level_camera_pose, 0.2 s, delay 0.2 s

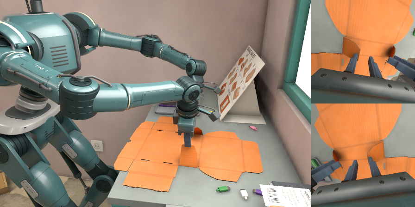R 105 446 789, 9 95 31, -23 32 -92, 32. L 130 448 903, -7 95 -30, -23 -31 -92, 32. Base. Camera 519, 0 37 93, 100 1 0
R526611447509595531477532408032 L532612476493595470477469408032 B500500500

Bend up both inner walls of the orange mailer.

R511606437505598518476519405040 L524606492496598482476482405040
